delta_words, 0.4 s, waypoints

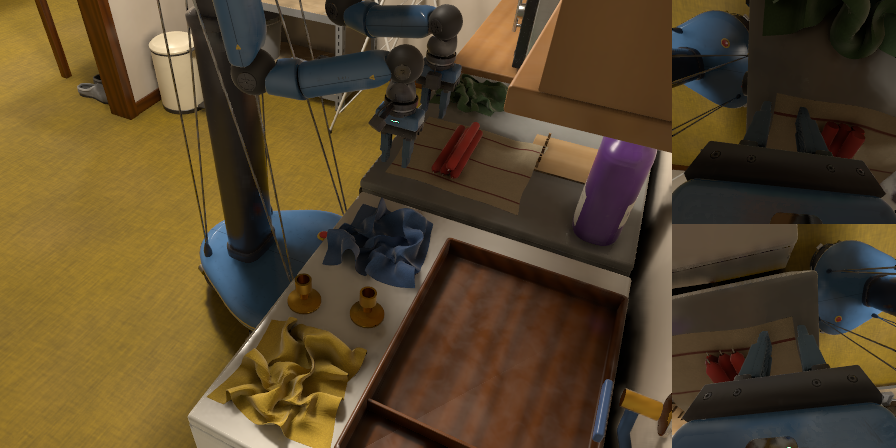R 135 726 1027, 0 100 0, -89 0 45, 38. L 246 727 1233, 0 100 0, 89 0 -46, 36. Base. Camera 1610, 0 67 74, 100 0 0

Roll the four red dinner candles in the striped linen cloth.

R left 1 down 15 near 1 close 3 L right 1 down 14 away 1 B500500500
